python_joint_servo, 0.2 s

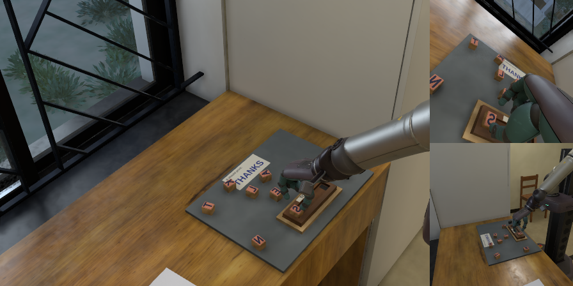R joints -85 47 -56 129 -48 -8 105, 426 179 72, 4 0 -100, 99 -14 4, 19, tips 14 23 124, 15 71 125, 6 44 66, -10 42 58, -22 41 53. Torso joints 644. Camera -25 982 1040, 49 -58 -65, -79 -61 -6
arm.servo_j([-1.477, 0.826, -0.972, 2.244, -0.831, -0.137, 1.838])
arm.gripper.move(0.019)
arm.move_thumb(0.014, 0.023, 0.124)
arm.move_index(0.015, 0.071, 0.125)
arm.move_middle(0.006, 0.044, 0.066)
arm.move_ring(-0.010, 0.042, 0.058)
arm.move_little(-0.022, 0.041, 0.053)
torso.move(0.644)

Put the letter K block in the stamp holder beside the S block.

arm.servo_j([-1.217, 0.734, -0.677, 2.026, -0.712, 0.329, 1.907])
arm.gripper.move(0.021)
arm.move_thumb(0.015, 0.022, 0.124)
arm.move_middle(0.006, 0.044, 0.072)
arm.move_ring(-0.010, 0.039, 0.062)
arm.move_little(-0.022, 0.040, 0.056)
